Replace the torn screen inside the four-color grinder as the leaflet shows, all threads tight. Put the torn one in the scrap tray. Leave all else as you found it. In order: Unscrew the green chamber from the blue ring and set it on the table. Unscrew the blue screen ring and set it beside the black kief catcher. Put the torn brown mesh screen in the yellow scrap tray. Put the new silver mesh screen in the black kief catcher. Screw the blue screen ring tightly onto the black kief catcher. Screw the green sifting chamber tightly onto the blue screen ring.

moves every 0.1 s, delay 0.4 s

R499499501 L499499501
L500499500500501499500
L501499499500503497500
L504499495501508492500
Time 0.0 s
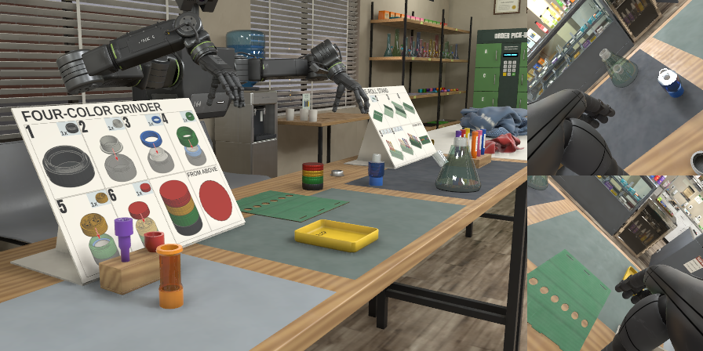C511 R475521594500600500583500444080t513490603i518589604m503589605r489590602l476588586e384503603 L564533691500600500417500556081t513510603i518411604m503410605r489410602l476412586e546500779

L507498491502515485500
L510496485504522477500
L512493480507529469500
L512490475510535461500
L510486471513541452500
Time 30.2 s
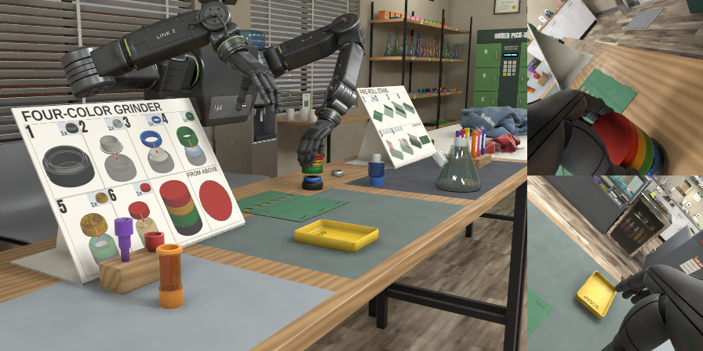C511 R495521544500600500583500444080t513490603i518589604m503589605r489590602l476588586e404503554 L531564633500600501580500561052t512492604i519428605m503427605r490433602l477433592e564475702

L499499500500571500500
L499499500500571500500e481507449
L499499501501571500500e467484442
L499499501501571500500e453464440
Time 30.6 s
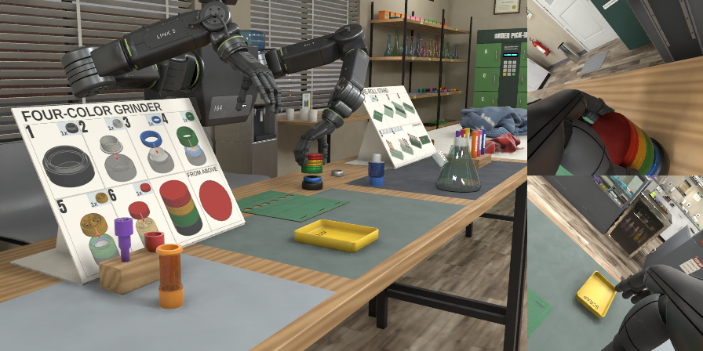C511 R495521544500600500583500444080t513490603i518589604m503589605r489590602l476588586e405503553 L531564634500600500600500500052t512492604i519428605m503427605r490433602l477433592e564484692

L499498501501571499500e446457445
L500497502500571499500e451464458
L505493508500570499500
L511490517501571499500e484474499
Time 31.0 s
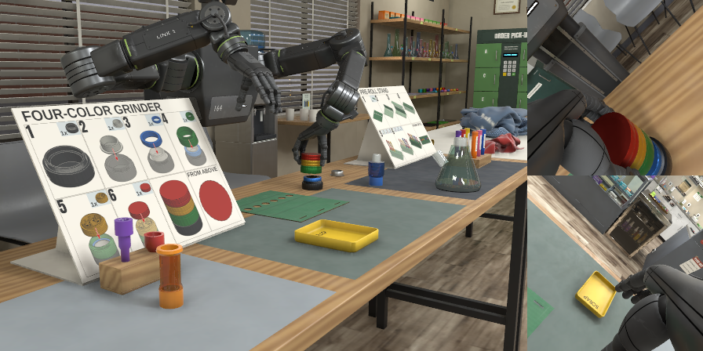C511 R495521544500600500583500444080t513490603i518589604m503589605r489590602l476588586e405503553 L531565633499600499567500426052t512492604i519428605m503427605r490433602l477433592e555481673

L521492530500571499500e500475518
L529498542500571499500e507472529
L534508550500571499500e515478537
L534518551501569499500e525492542
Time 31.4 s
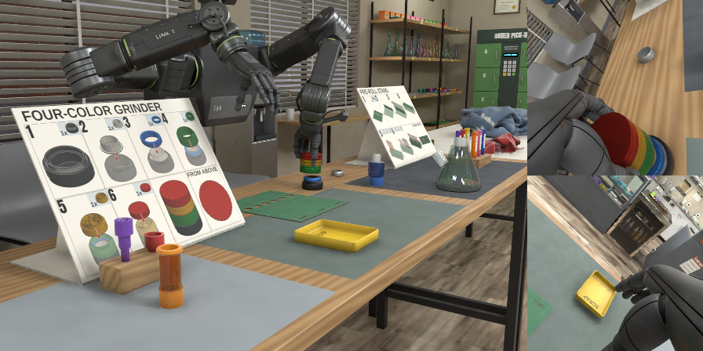C511 R495522544500600500583500444080t513490603i518589604m503589605r489590602l476588586e405503553 L532563634499600500491499400052t512492604i519428605m503427605r490433602l477433592e543470664

L524526541501559500500e530510536
L514529527501545501500e529523527
L505525515500527501500e522526515
L500519507500513500500e516523508
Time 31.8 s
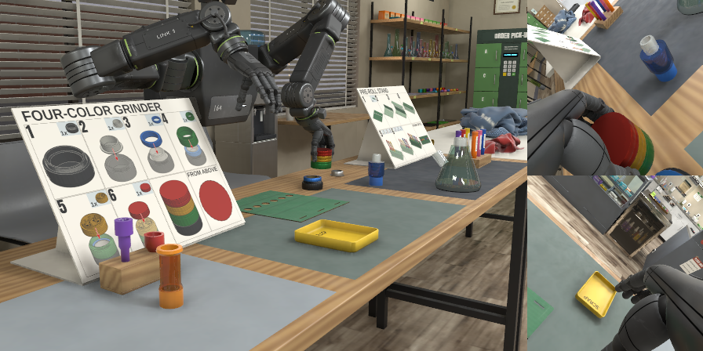C511 R495521544500600500583500444080t513490603i518589604m503589605r489590602l476588586e405503553 L543565650501600500414501448052t512492604i519428605m503427605r490433602l477433592e548463676

L499511504
L499507502
hold
hold
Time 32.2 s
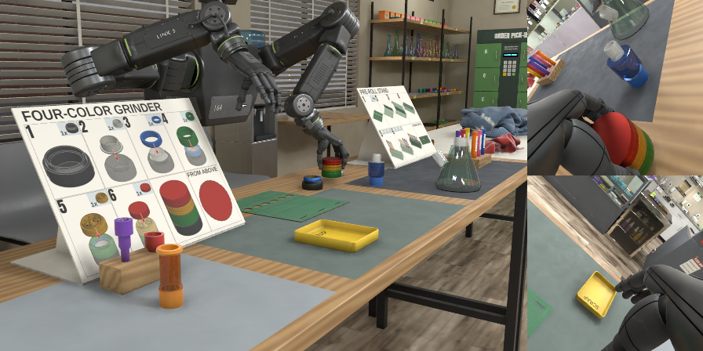C511 R495521544500600500583500444080t513490603i518589604m503589605r489590602l476588586e404503554 L547573656500600501401500485052t512492604i519428605m503427605r490433602l477433592e556470683

Lt501472495i497514499m501509500
hold
hold
Lt500486499i499507500m501505500r501501500
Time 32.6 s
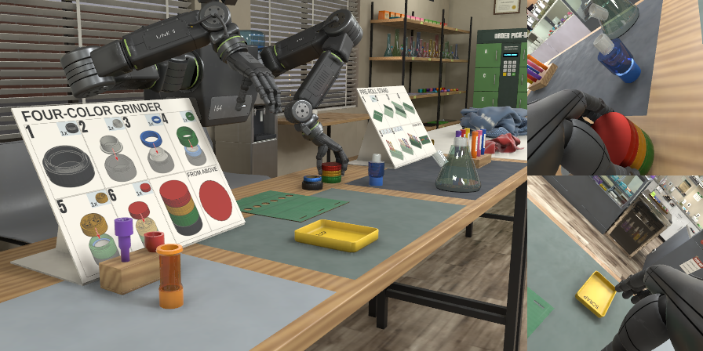C511 R495521544500600500583500444080t513490603i518589604m503589605r489590602l476588586e405503553 L547576657500600501401500487052t512492604i519428605m503427605r490433602l477433592e557473683

L500499501t500501500i501500500m500500499r500501500
L500498501i501499500m500499500r500499500l500499500
L500497501t500501500i500499500m500498500r500498500l500498500
L499493501t500501500i500498500m500498500r500497500l500497500
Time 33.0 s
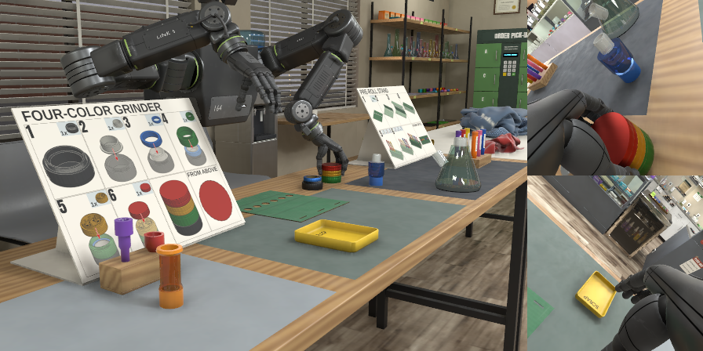C511 R495521544500600500583500444080t513490603i518589604m503589605r489590602l476588586e405503553 L547576657500600501401500487052t512492605i518427605m503426606r489433602l477433592e557473683

L499488501t500502500i500497500m500498500r500497500l500497500
L499478501t501509500i499493500m500493500r500489500l500489498
L499470500500502500500t501507500m500495500
L494471494500510500500i499498500m500499500
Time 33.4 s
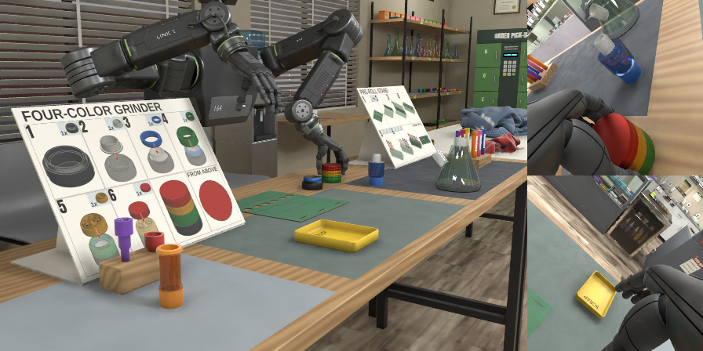C511 R495521544500600500583500444080t513490603i518589604m503589605r489590602l476588586e405503553 L547575657500600500401500487057t512494605i519425605m503424606r489431602l477431592e557472683

L488477484500520500500i499501500
L478487470500535500500
L471494459500547501500i500501500e498501493
L467502454500555501500t500499500e505512494
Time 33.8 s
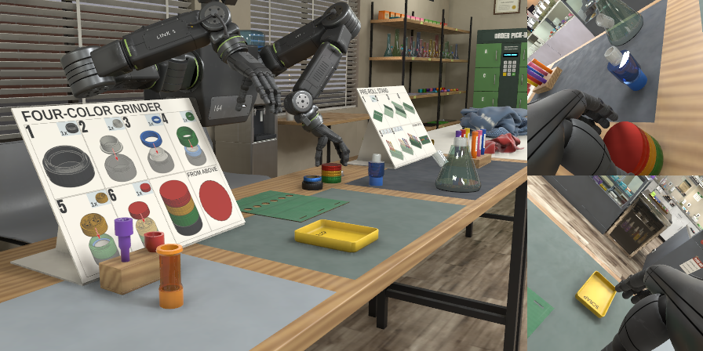C511 R495521544500600500583500444080t513490603i518589604m503589605r489590602l476588586e405503553 L546566656500600500400500490070t512501605i518419606m503419606r489421602l477420590e555465687

L468508456499556501500e513523499
L475513465499549500500e519531505
L483515477498538500500e522535511
L490511488498523500500e517527510
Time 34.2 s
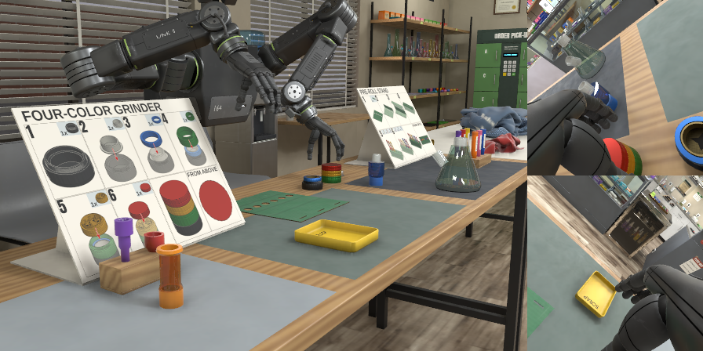C511 R495521544500600500583500444080t513490603i518589604m503589605r489590602l476588586e405503553 L538564643500600501407499537068t513501605i518420606m503420606r489420602l477420590e553463685

Le510516507
L498502499499504501500
hold
hold
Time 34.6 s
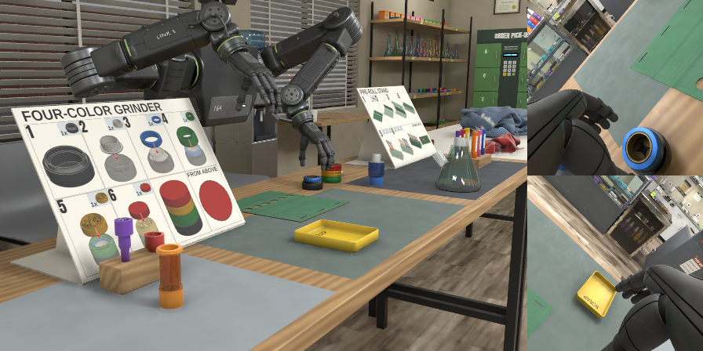C511 R495521544500600500583500444080t513490603i518589604m503589605r489590602l476588586e405503553 L531568633501600501435500576068t513500605i518421606m503420606r489420602l477420590e559473687

L501500502500500500500
hold
L500500502500504500500t500495500i500505500m501505500r500505500l500505502e504504506
L499500501500512500500t500490500i500510500m501510500r500511500l500510502e510511517
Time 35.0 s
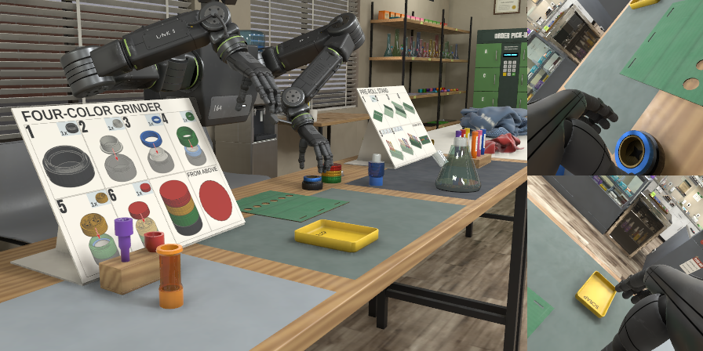C511 R495521544500600500583500444080t513490603i518589604m503589605r489590602l476588586e405503553 L531568633500600500438500579068t513500605i518421606m503420606r489420602l477420590e560474688

L499500501500520500500t500489500i500511500m500511500r500511500l500511501e514517528
L500500501499524500500t500493500i500506500l500504500e515520534
L500499502499524500500t500491499i500504499m500503499r500505500l500503500e513518534
L500499502499524500500t500500499i500502500m500502500r500502500e510515530
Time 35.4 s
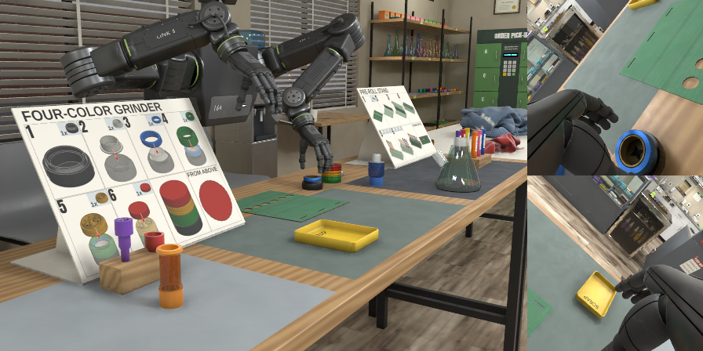C511 R495521544500600500583500444080t513490603i518589604m503589605r489590602l476588586e404503554 L531569633500600501442499581058t513496605i518426606m504426606r489425602l477425592e561476690

L499499501500523500500t500499500m500502500r500503500l500503500e508511526
L499500501500521500500t501485498i500509499m500506499e505509520
L500500501500519500500t500499501i500502500m500502500r500501500e503507516
L500500501499518501500t500493499i500505499m500503499e503507516
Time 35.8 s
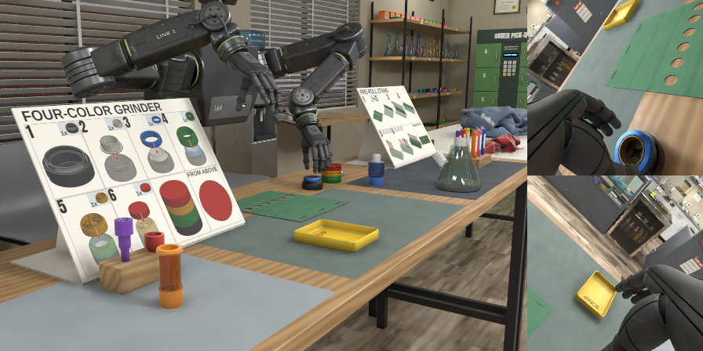C511 R495521544500600500583500444080t513490603i518589604m503589605r489590602l476588586e405503553 L531569633500600500467500594041t513486604i518433605m503433605r489434602l477432592e565482701

L500501501499516501500t499506500i500497500m500499500e502508512
L500505501499514500500t500505500e503510509
L500509501500511500500e503513505
L499512501e503519503
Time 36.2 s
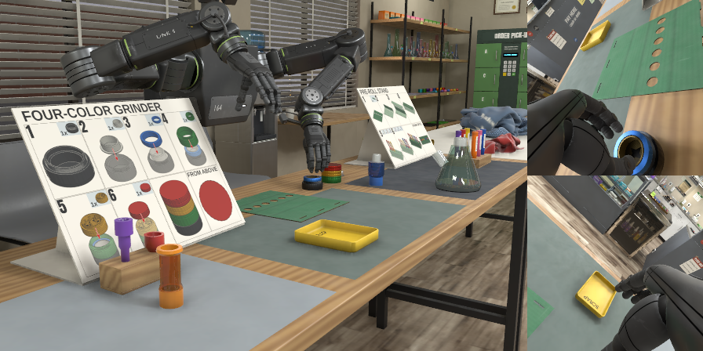C511 R495521544500600500583500444080t513490603i518589604m503589605r489590602l476588586e405503553 L531569633500600501490499600031t513481604i518438605m503437605r489435602l477434592e567484707

L500511501
L500507502
hold
hold
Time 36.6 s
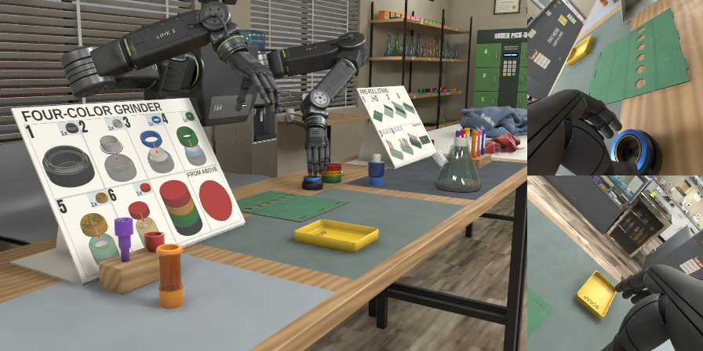C511 R495521544500600500583500444080t513490603i518589604m503589605r489590602l476588586e404503554 L531571633500600500505500600037t513486604i518436605m503436605r489435602l477434592e568488710

Lm500500501
hold
Lt500497500i500502500m500501501r500503500l500503500
Lt500495500i500504500m500504501r500505500l500504500
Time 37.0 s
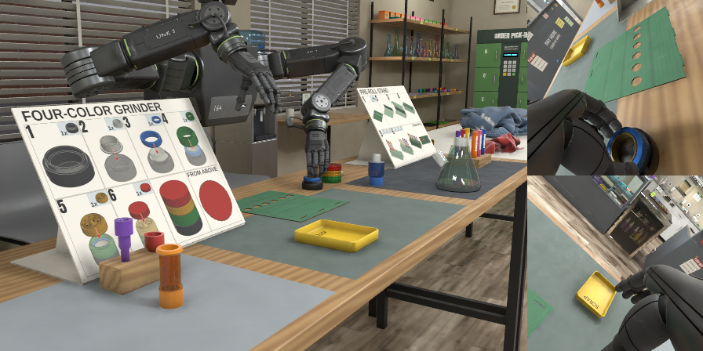C511 R495521544500600500583500444080t513490603i518589604m503589605r489590602l476588586e405503553 L531573633500600500505500600038t513486604i518436605m503436604r489435602l477434592e568491710

L500503501e501507501
L500506502i500499500l500502500e501514502
L500510502500498500500t500493499i500503500m500501500r500502500l500503500e502518503
L500511503501493500500l500502500e502527505
L500511502501485501500e502534505
L500511502501475501500
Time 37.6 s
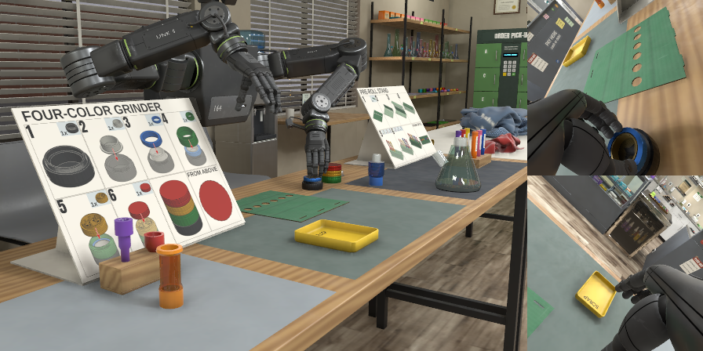C511 R495521544500600500583500444080t513490603i518589604m503589605r489590602l476588586e405503553 L531573633500600500505500600033t513484604i518438605m503437605r489440602l477437592e568492711

L501511502501466501500
L502510502501457501500e498531480
L502510502501450501500e496521463
L500510502501445501500t505492499e493495440
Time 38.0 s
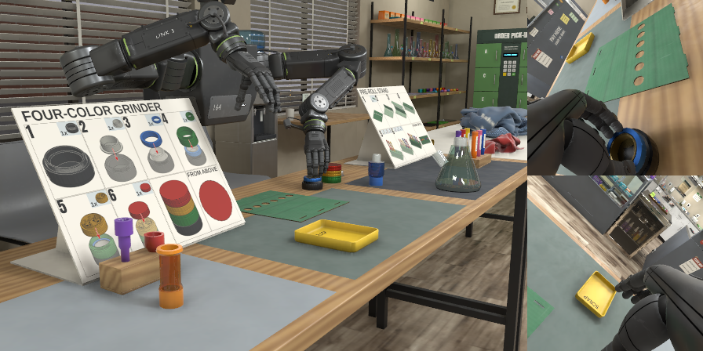C511 R495521544500600500583500444080t513490603i518589604m503589605r489590602l476588586e405503553 L530573633501600499495501600034t509483604i518438605m504436604r489441602l477439592e569500713

L499510502501444501500t504490498i499505499e481456415
L500510502501444500500e466431403
L502510503501444499500t504489498i499507499m500504501e454434409
L502509503501443499500t504488498i499508499e451453426
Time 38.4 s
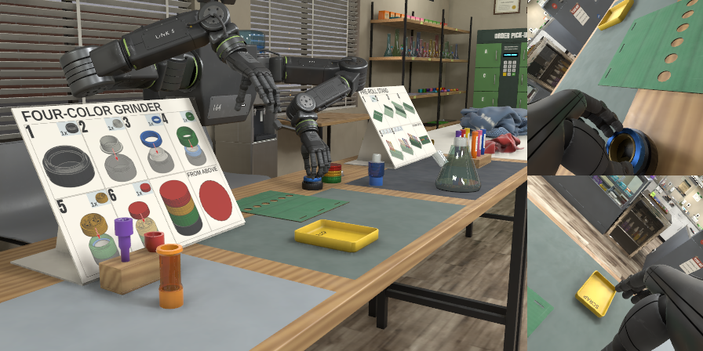C511 R495521544500600500583500444080t513490603i518589604m503589605r489590602l476588586e405503553 L530573632500600500449500586034t510483604i518437605m504436603r489441602l477439592e568505703

L502509503501443500500t504487498i499509499e456473444
L502510504501443500500t504485498i499510499m500505502e465488458
L501510504500443501500e472496468
L501510504500443500500t503483496i499511498m500505501e478501475
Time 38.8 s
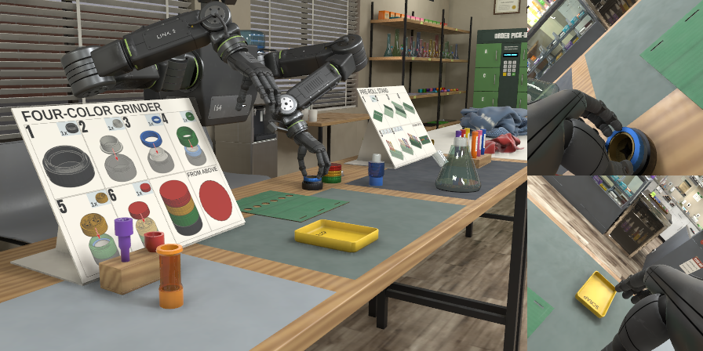C511 R495521544500600500583500444080t513490603i518589604m503589605r489590602l476588586e405503553 L531573632500600499407500538034t510482603i518436605m503435603r489441602l477439592e556483674

L500510503500445500500t502481496e483505480
L499510503500453500500t502480495i499512498m500505501e489509485
L499510503500464500500t502479494e493509489
L499510503500478500500t502477493i499513497m500506500e496508493
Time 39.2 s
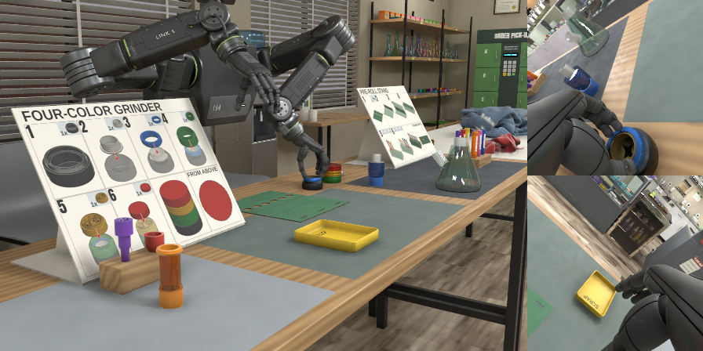C511 R495521544500600500583500444080t513490603i518589604m503589605r489590602l476588586e405503553 L531573632500600500404500473034t512482604i518436605m504436603r489441602l477439592e546478663

Le497507494
L499510503500496501500t502475493i499514497
hold
Lt502473492i499516497m499507500
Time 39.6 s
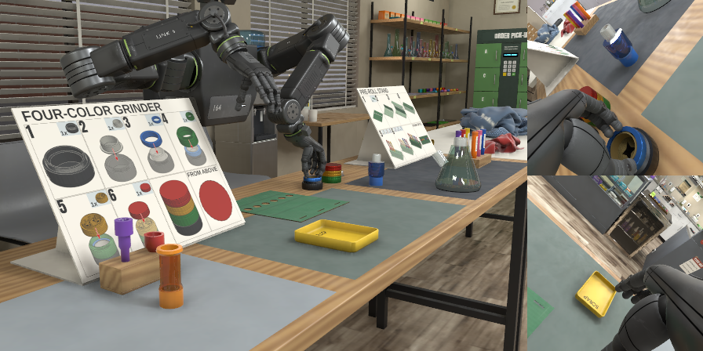C511 R495521544500600500583500444080t513490603i518589604m503589605r489590602l476588586e405503553 L532573632500600500430500429034t513482604i518436605m504436603r489441602l477439592e543478660

Lt502472491
L499508502t502476493i499514498m500504501r500498500l500498500
L499505503t501493499i498503500m500492502r500491501l500494501
L500503503t500513501i499490500m500482502r500486501l500483499
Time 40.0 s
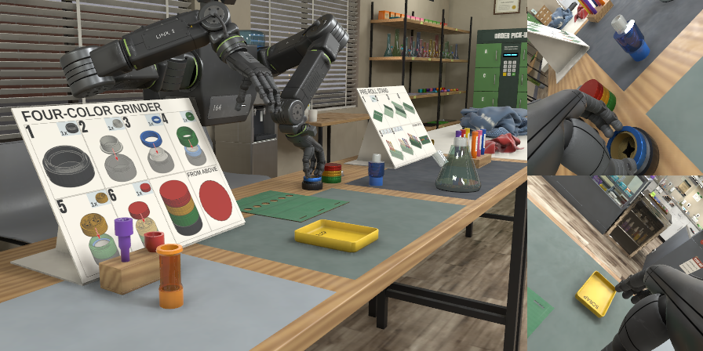C511 R495521544500600500583500444080t513490603i518589604m503589605r489590602l476588586e405503553 L531573632500600500434500424033t513482604i519436605m504437603r489441602l477439592e544478660

L500501503t500520500i499486500r500483500l500483497
L500499503t500523500i499483500m500482502r500487499e497497499
L500497502t500517499i499492499m500479501e496495499
L500493502500506500500t500504499i499499499m500481500
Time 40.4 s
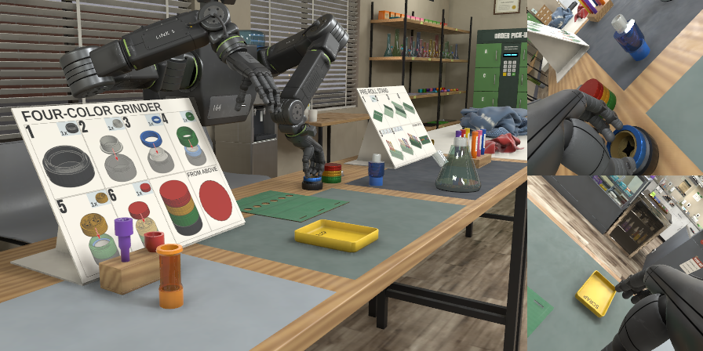C511 R495521544500600500583500444080t513490603i518589604m503589605r489590602l476588586e405503553 L531573632500600500434500424031t513481604i519435606m504440604r489435603l477434593e543478660

L500488501500517500500t500499500i500501500m500491499
L500487501499533500500m500503500e502488508
L499492501499551500500m500507500e511494514
L499496502499564500500t500499500m500506501e516496519
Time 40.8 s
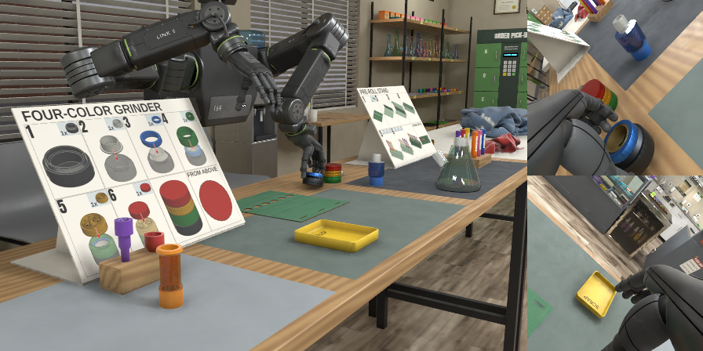C511 R495521544500600500583500444080t513490603i518589604m503589605r489590602l476588586e405503553 L531572633500600500434500425072t513503604i518419605m504418605r489420603l477422591e542477660

L498499501499571500500
L498500501499573500500
L497500502500574500500e526496538
L497499503500574500500e543513559
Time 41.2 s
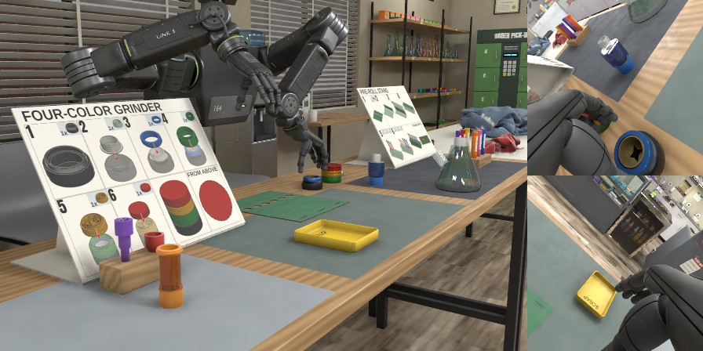C511 R495521544500600500583500444080t513490603i518589604m503589605r489590602l476588586e405503553 L531569633499600500409500458070t513502604i518420605m504419605r489420602l477422591e545473664

L498500503499574500500e551529577
L500500504499574500500e548538589
L501500504499574500500e536537587
L501499503498568500500e521526569
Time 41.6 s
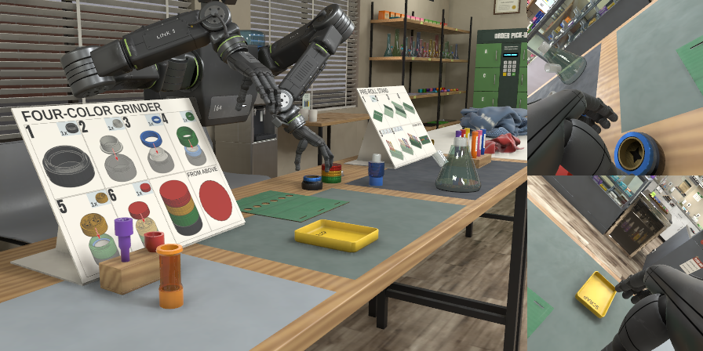C511 R495521544500600500583500444080t513490603i518589604m503589605r489590602l476588586e405503553 L531569632499600501409499542068t513501604i518420605m504420605r489420602l477422591e553471677

L501499502498557501500e509510543
L501499501497541501500e501499520
hold
hold
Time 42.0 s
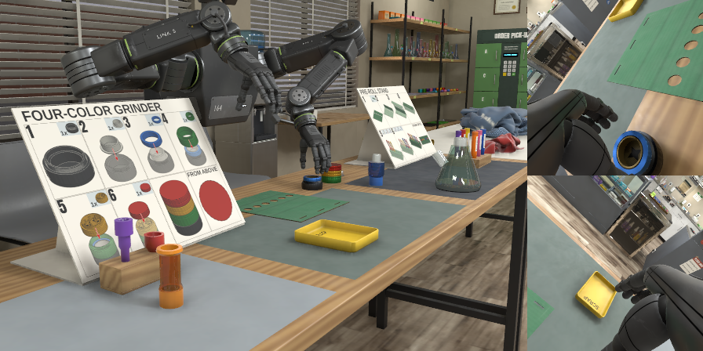C511 R496521544500600500583500444080t513490603i518589604m503589605r489590602l476588586e404503554 L530569633500600503473497596068t513501604i518420605m504421605r489420602l477422591e566482704

hold
hold
L500500501500500500500
hold
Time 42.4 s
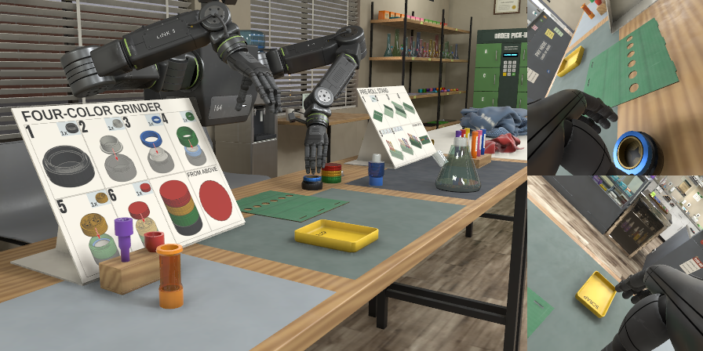C511 R495521544500600500583500444080t513490603i518589604m503589605r489590602l476588586e405503553 L531569633500600500518500598068t513501604i518420605m504421605r489420602l477422591e566481709

L500501501t500496500i500502500m500502500r500502500l499503501
L500507501t500490500i500508500m500508500r500508500l499508501e504512503
L500513502t500487500i500511500m500512500r500511500l500512501e506523505
L500516502t500487500i500511500m500512500r500511500l500510499e506528505
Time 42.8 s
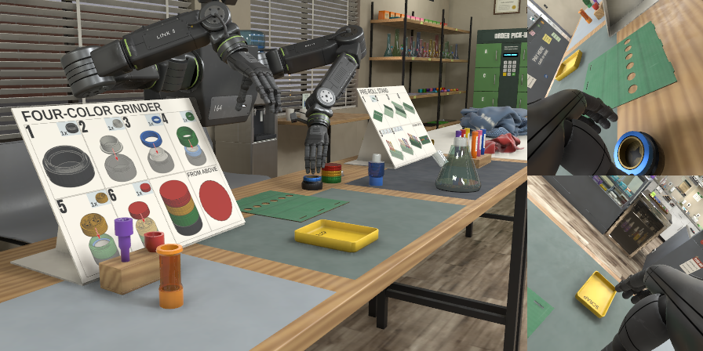C511 R495521544500600500583500444080t513490603i518589604m503589605r489590602l476588586e405503553 L531569633500600500519500598068t513501604i518420605m504421605r489420602l477422591e566481709

L500515503t500489500i500511500m500512500r500512500l500503499e505524506
L500510502t500499500i500501500m500501500r500506500e503516504
Lt500495499i500502499m500501499r500503500l500500501e501509501
Ll500501500
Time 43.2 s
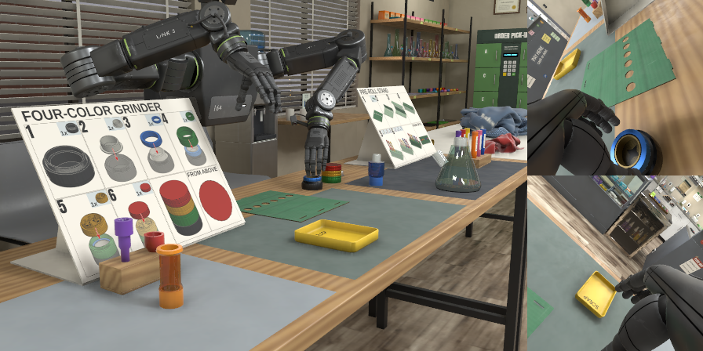C511 R495521544500600500583500444080t513490603i518589604m503589605r489590602l476588586e404503554 L531572633500600500519500598044t513488604i518431606m504432606r489431602l477435592e567487710

Le501508502
hold
Le501512503
hold
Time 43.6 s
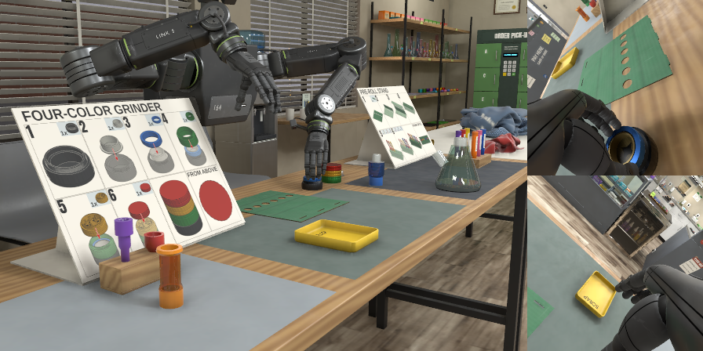C511 R495521544500600500583500444080t513490603i518589604m503589605r489590602l476588586e405503553 L531573633500600500519500598041t513486604i518433605m503433604r489437603l477436592e568490711

Le501514504
L500505502500498500500
L500506501500494500500
L500506501500484500500
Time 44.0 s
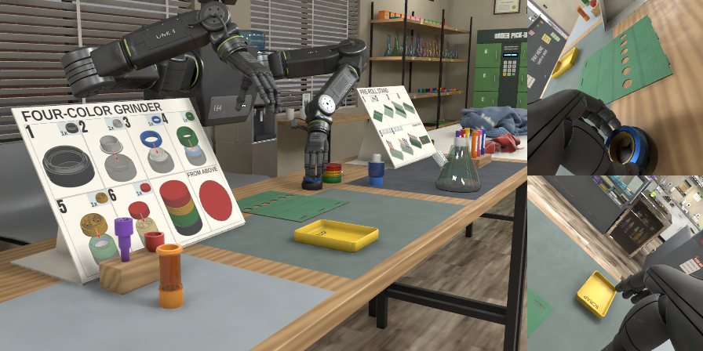C511 R495521544500600500583500444080t513490603i518589604m503589605r489590602l476588586e405503553 L531574633500600500519500598041t513486604i518433605m503433604r489437603l477436591e568492712

L500506501501471501500
L500506501501454501500e500539493
L501507501500440500500e499538476
L500506501500434500500e496521452
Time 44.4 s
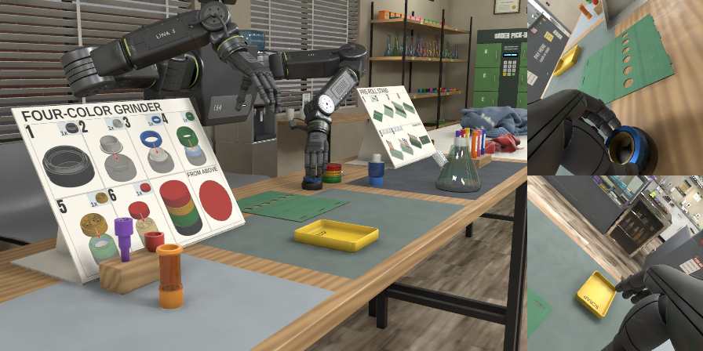C511 R495521544500600500583500444080t513490603i518589604m503589605r489590602l476588586e405503553 L531574633501600500512500599041t512487604i518433605m504433604r489437603l477436591e569497714

Re500501500 L498506500500434500500e488474419
L499506500500433500500e469431392
L502506502501431499500e449417388
L504505503501428498500r500502499e441434406
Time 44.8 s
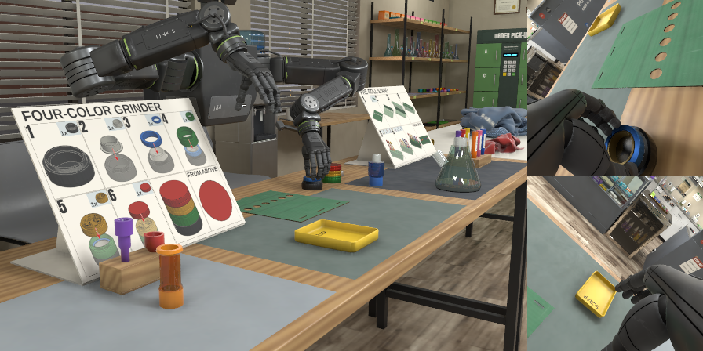C511 R495521544500600500583500444080t513490603i518589604m503589605r489590602l476588586e405503553 L531574633499600501453499589041t513486604i518432605m504432604r489437603l477436591e569507708

L504502503501426497500t501492500r501502499e445460430
L502500503501426497500t499490499i499505500e457480451
L502500503501426498500t499488499i499505500e468492466
L501500502501427499500t499487498i499506500e477499476
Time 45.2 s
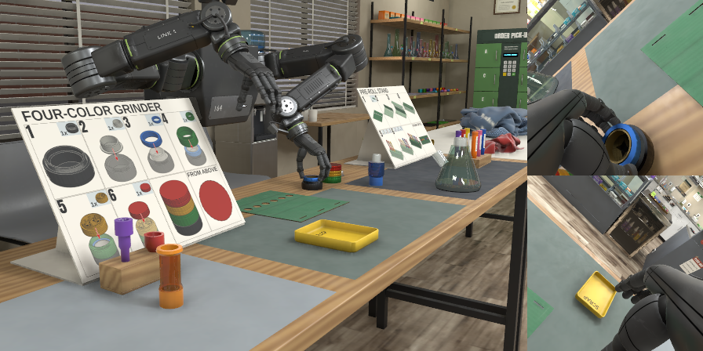C511 R495522544500600500583500444080t513490603i518589604m503589605r489590602l476588586e405503553 L531575632498600500404498529045t512488604i518431605m503430605r489437602l477436591e557485675

L500500502500427499500t499486498m500505500e486502485
L499500501500427500500t500484498i500507500e494506492
L499500502500427500500t500484497m500507499e504510500
L500501501500427500500t501483497i499509499
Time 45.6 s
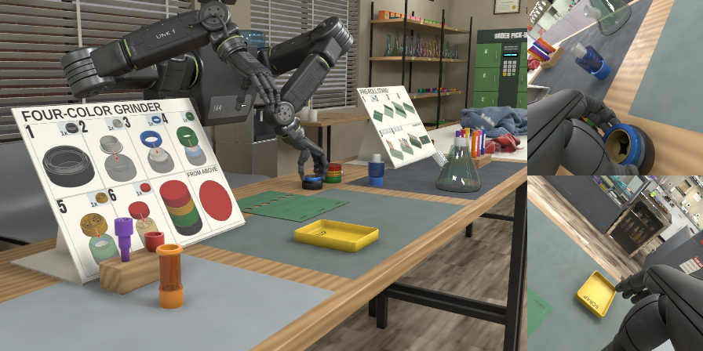C511 R495521544500600500583500444080t513490603i518589604m503589605r489590602l476588586e405503553 L532575633500600500416500446044t512488604i518432605m503431605r490437602l477436591e545480661

L500501501500427500500
L500501502500427500500t501482497i499511499m500509499
L500501502500427500500t501480496m500509498
L499501501500427501500e534517542
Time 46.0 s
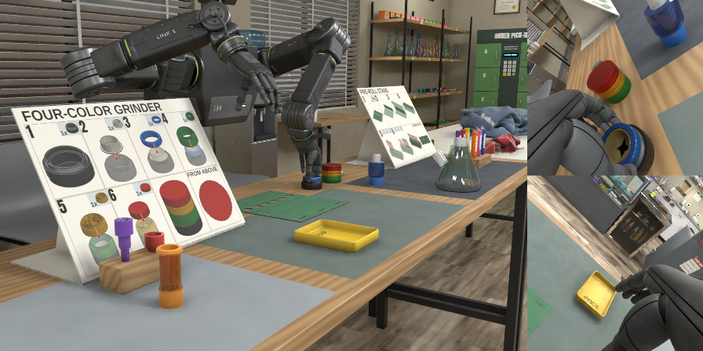C511 R495521544500600500583500444080t513490603i518589604m503589605r489590602l476588586e405503553 L532575633500600500485500401044t511486604i519431605m503430606r490436602l477436591e546482661

L499501501500427501500t500478495i499513498m500510498e537521553
L500501501500427501500
L500501502500426500500t501476494i499514498r500503500
L500501501500426500500e520498555
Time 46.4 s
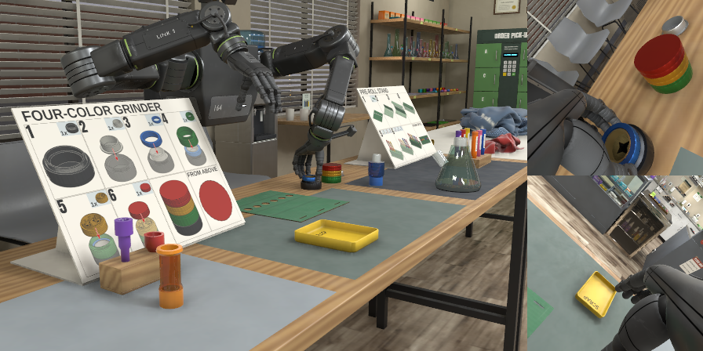C511 R495521544500600500583500444080t513490603i518589604m503589605r489590602l476588586e405503553 L531575634501600500564499423043t511486604i519431605m503430605r490436602l477436591e555486671

L500501500499427501500
L500501500499434501500
L501501500499445501500
L501501500499463501500
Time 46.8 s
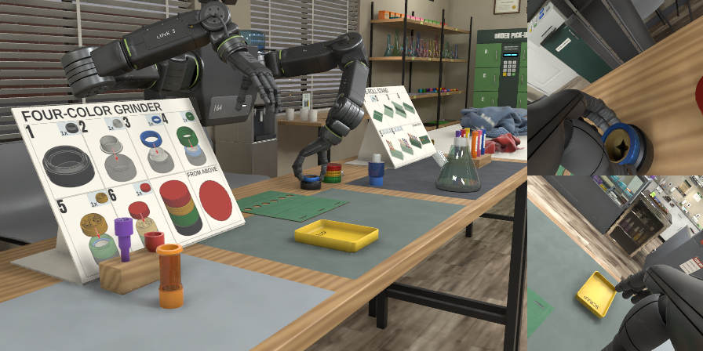C511 R495521544500600500583500444080t513490603i518589604m503589605r489590602l476588586e404503554 L531575634501600501600499498043t511486604i519431605m503430605r489436602l477436591e564488689

L501501500499480501500
hold
hold
hold
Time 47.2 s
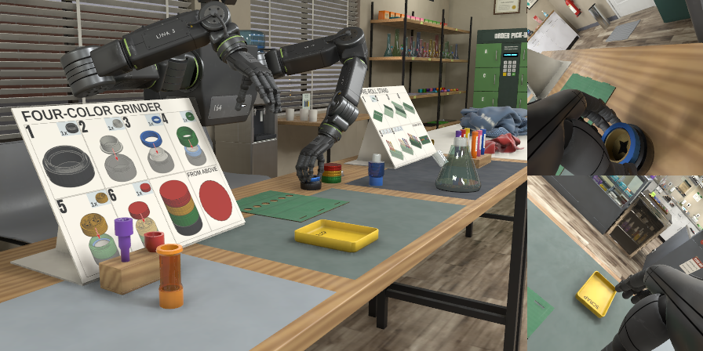C511 R495521544500600500583500444080t513490603i518589604m503589605r489590602l476588586e405503553 L531575634500600501580500560043t511486604i519431605m503430605r489437602l477436591e565482699

Lt500476494m501511498
L501500501t499484497i499509499m500507499r500502500
L501499501t500496500i500502500m500502500r500501500
L501497501t500501500i500499500m500499500r500499500l500499500
L501494501t500501500i500499500m500499500r500498500l500498500
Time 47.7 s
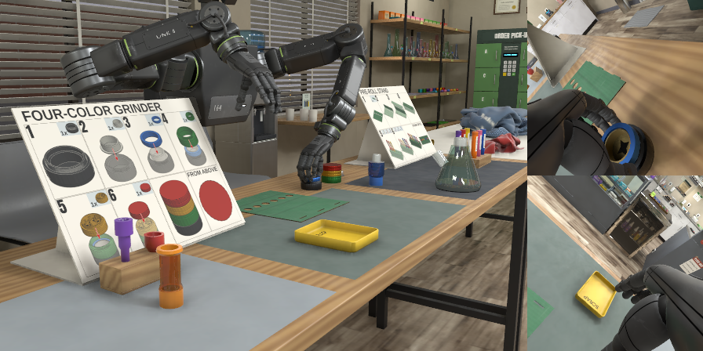C511 R495521544500600500583500444080t513490603i518589604m503589605r489590602l476588586e405503553 L531575634500600500576500565043t511486604i519431605m504430605r489436602l477436591e565481699

L500490501500503499500t500501500i500498500m500498500r500497500l500497500
L500483501500513500500t500502500i500498500m500498500r500497500l500497500
L499480501500527500500t500509500i500494500m500494500r500491500l500491500
L501485501500545500500t501513500i499490500m500490500r500487500l500488499
L501493502500559500500t501510500i499493500m500493500
